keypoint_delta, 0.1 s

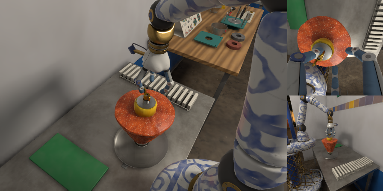R 63 442 488, -1 100 0, 86 1 51, 66, tips 0 -43 147, 34 20 147, -35 20 147. Base. Camera 767, 5 71 70, 100 -7 0

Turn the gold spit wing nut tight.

R522500502504501503496500498t500503500i500501500m500500500 B500500500
